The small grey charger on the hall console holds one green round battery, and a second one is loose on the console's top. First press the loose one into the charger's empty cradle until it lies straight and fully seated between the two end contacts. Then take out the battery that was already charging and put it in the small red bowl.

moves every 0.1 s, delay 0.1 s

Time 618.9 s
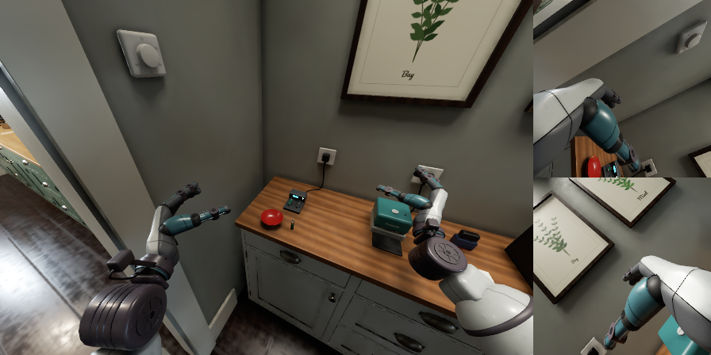C533 R616583377474493596592469523119t521486652i530630654m506630655e650619218 L464574345568492573573496432119t521513652i530370654m506370654e457665212

hold
Ri499500500m500498500
Ri497500500m500476498
Ri494500500m501446482
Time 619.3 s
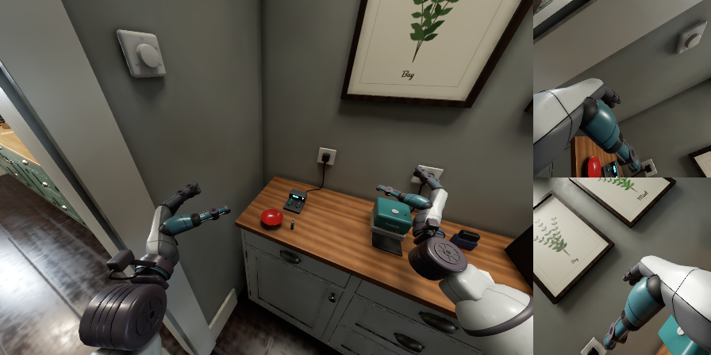C533 R616583377474493596592469523119t521486652i529630654m506623654e650619218 L464574345568492573573496432119t521513652i530370654m506370654e457665212

Ri493500499m502434454
Rm502452449
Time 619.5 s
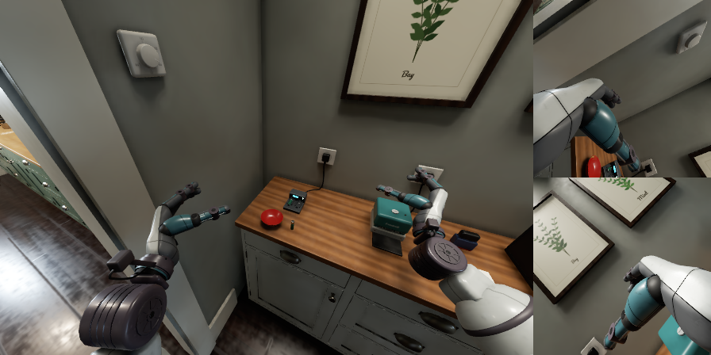C533 R616583377474493596592469523095t521486652i524628654m507575634e650619218 L464574346568492573573496432119t521513652i530370654m506370654e457665212

Rm502480464
Rm501495485
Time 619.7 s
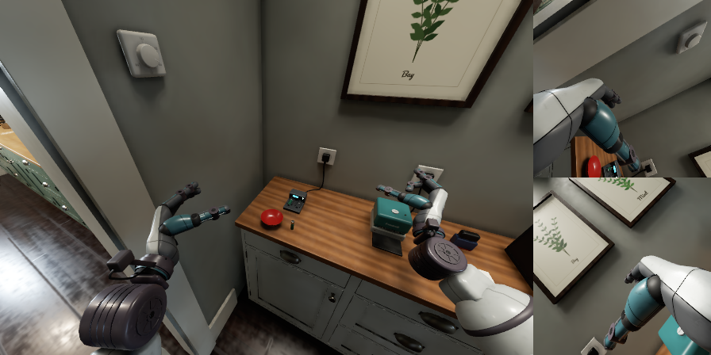C533 R616583377474493596592469523084t521486652i522626654m508555602e650619218 L464574346568492573573496432119t521513652i530370654m506370654e457665212

Rm500498492
Ri499499500m500499494
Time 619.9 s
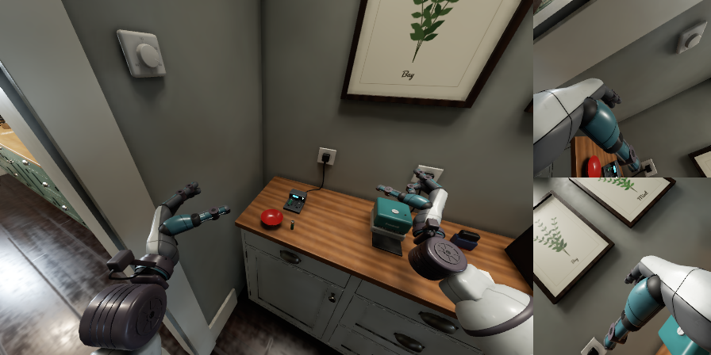C533 R616583377474493596592469523083t521486652i522625654m508554597e650619218 L464574346568492573573496432119t521513652i530370654m506370654e457665212

R491503501t500503501i499496500m500500496
R478507503t500507501i500493500
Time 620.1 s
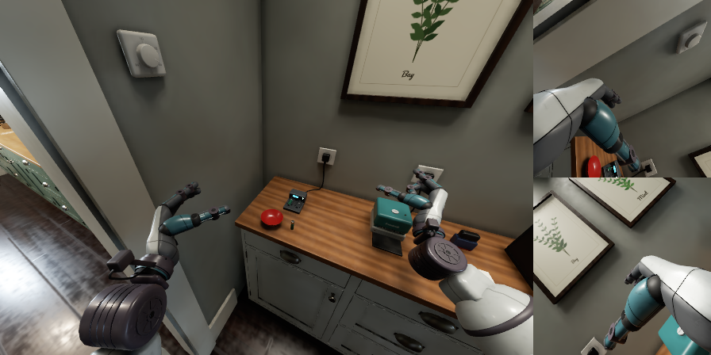C532 R615583377474493596592469523080t521487652i521621655m508554594e649620218 L464574346568492573573496432119t521513652i530370654m506370654e456665212

R476507503t500510501i500493499
R486503502t500511501i500493499
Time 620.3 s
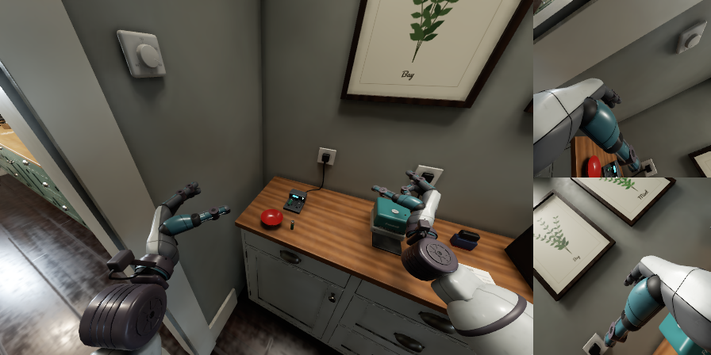C533 R610585378474493596592469523071t522493653i522616655m508554593e648622221 L464574345568492573573496432119t521513652i530370654m506370654e457665212

Rt500510500i500493499
R501500500t500510500i500492500
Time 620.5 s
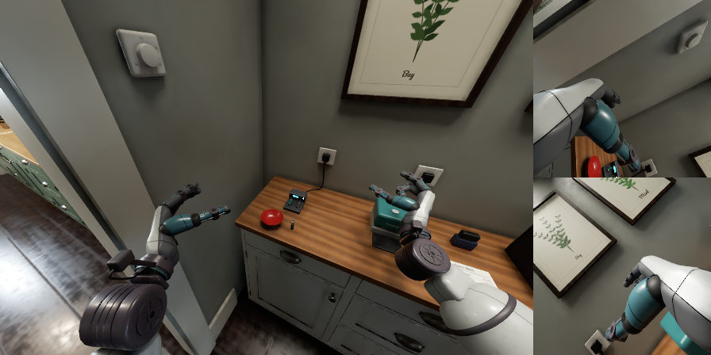C533 R609585378474493596592469523063t522500654i521612655m508554593e648623221 L465574345568492573573496432119t521513652i530370654m506370654e457665212

Rt500511500i500490496
Rt500509498i501490490
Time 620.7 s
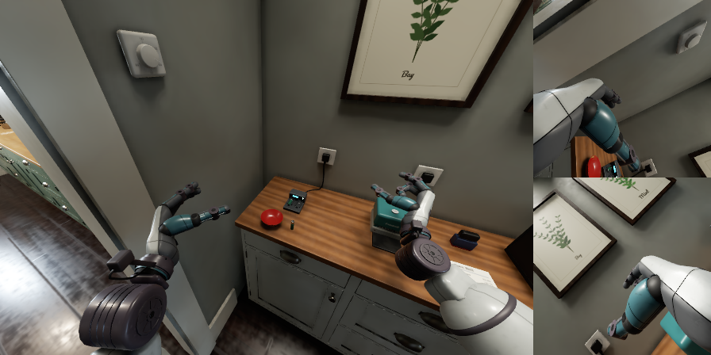C532 R609585378474493596592469523053t522506653i522605654m508554593e648622222 L464574346568492573573496432119t521513652i530370654m506370654e456665212

Rt500510492i502490485
R500500500t502510486i503491485
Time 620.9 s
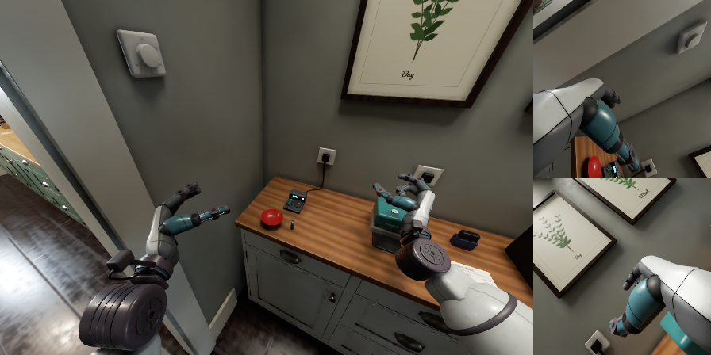C533 R609585378474493596592469523042t522513651i523597645m508554593e648622221 L464574345568492573573496432119t521513652i530370654m506370654e457665212

R499499500t502510482i501496492
R495498500501499498500t501505490i501496496
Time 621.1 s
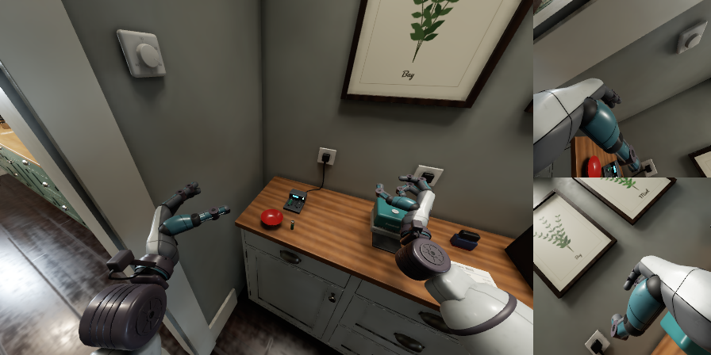C532 R609585378474493596592469523032t524520640i524592636m508554593e648622222 L464574346568492573573496432119t521513652i530370654m506370654e457665212

R490495501502498496500t500505494
R484492502503496495500t500502500i500499500m500500499
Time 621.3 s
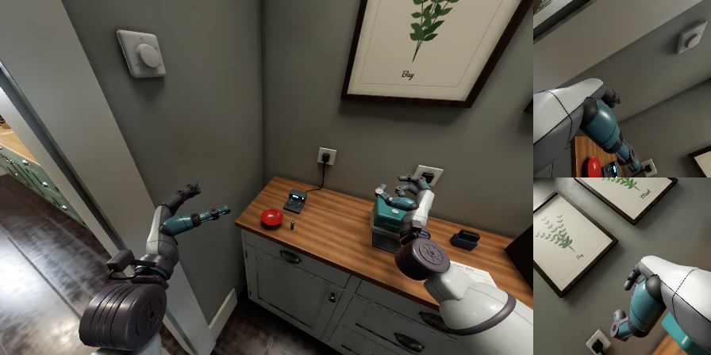C532 R607584378472493596591466524029t524523635i525591635m508554593e648622222 L464574346568492573573496432119t521513652i530370654m506370654e457665212

R479489503504495493500t501510496i501492497m500500497
R473487503505494491500t500500499i500499500m501500500e500501510
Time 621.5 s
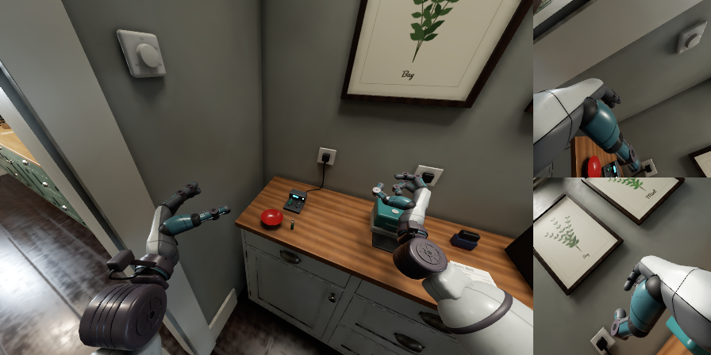C533 R603582378469492595589462526025t524526635i525589635m508554592e648622224 L464574346568492573573496432119t521513652i530370654m506370654e457665212

R467485502506492488500t500499500i500499500m500500501e500502511
R461484501507491486500t500498500i499504501
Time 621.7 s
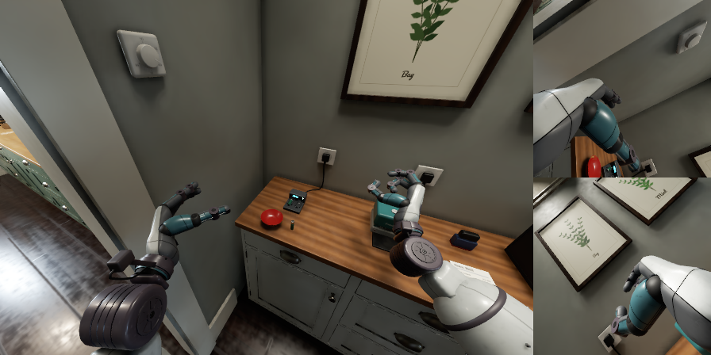C533 R596579379464491593584454528024t524527634i525588635m509554592e648623227 L464574346568492573573496432119t521513652i530370654m506370654e457665212

R456485500508490484500
R451485498509489483500e501499517
